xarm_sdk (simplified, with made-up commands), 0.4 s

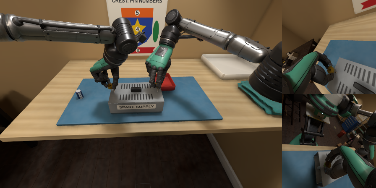R 533 -99 123, 0 0 -100, -79 62 0, 18, tips 15 30 124, 23 62 125, 6 65 125, -10 43 56, -22 42 51. L 532 94 121, 0 0 -100, -60 -80 0, 19, tips 14 -30 124, 23 -64 125, 6 -64 124, -10 -43 56, -22 -42 51. Base. Head -3 33. Camera 150 -5 394, 76 -4 -65, -5 -100 1
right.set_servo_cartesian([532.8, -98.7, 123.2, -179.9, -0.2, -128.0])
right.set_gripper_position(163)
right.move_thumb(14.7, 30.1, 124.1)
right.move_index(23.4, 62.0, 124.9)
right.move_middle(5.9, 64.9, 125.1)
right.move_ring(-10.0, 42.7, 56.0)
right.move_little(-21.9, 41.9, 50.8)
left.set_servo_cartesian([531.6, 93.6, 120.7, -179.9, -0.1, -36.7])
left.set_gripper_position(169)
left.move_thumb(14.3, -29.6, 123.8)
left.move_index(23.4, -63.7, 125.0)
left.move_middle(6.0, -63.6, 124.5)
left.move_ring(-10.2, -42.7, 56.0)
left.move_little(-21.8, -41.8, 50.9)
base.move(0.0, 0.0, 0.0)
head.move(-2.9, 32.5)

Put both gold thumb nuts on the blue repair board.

right.set_servo_cartesian([532.7, -121.4, 118.0, -179.4, 0.1, -164.0])
right.set_gripper_position(26)
right.move_thumb(15.7, 42.1, 120.1)
right.move_index(23.0, 59.5, 124.4)
right.move_middle(6.2, 58.1, 122.5)
right.move_ring(-10.3, 42.2, 56.3)
right.move_little(-21.5, 41.8, 51.0)
left.set_servo_cartesian([523.4, 133.0, 102.7, -180.2, -0.4, -64.1])
left.set_gripper_position(34)
left.move_thumb(15.3, -44.6, 119.1)
left.move_index(22.5, -57.4, 123.2)
left.move_middle(6.3, -56.2, 121.7)
left.move_ring(-10.4, -43.0, 55.9)
left.move_little(-21.3, -41.8, 50.8)
